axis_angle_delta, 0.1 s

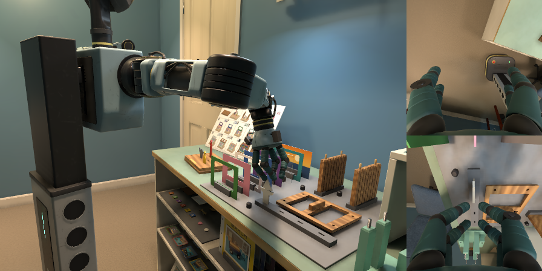R 309 -477 934, -9 -33 -94, 97 -25 -1, 13, tips 19 -15 131, 19 15 131, -19 15 131, -19 -14 131. L 385 421 1133, 0 0 -100, 0 -100 0, 112, tips 19 66 131, 19 -66 131, -19 -66 131, -19 66 131. Base. Camera -343 -822 1203, 70 68 -21, 69 -72 2

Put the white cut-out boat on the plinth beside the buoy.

right position: 0.0 0.2 -1.6; rotation: 0.67 -0.63 0.38 0.1; gripper: 1.3; thumb: 0.0 0.0 0.0; index: 0.0 0.0 0.0; middle: 0.0 0.0 0.0; ring: 0.0 0.1 0.0
base: 0.0 0.0 0.0
